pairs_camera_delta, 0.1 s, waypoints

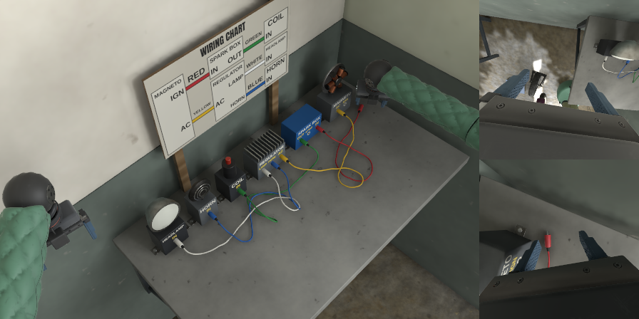R 456 -200 1699, 13 31 94, 97 13 -18, 75. L -376 195 1061, 6 61 79, 80 -50 33, 110. Base. Camera 1288, -6 -61 -79

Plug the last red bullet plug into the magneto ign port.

R: position x=-2 y=+14 z=+18 rotation rx=-0.3 ry=+0.0 rz=-0.2 grip=+2 | L: position x=+0 y=-1 z=+1 | base forward=+0 left=+0 turn_left=+0.0
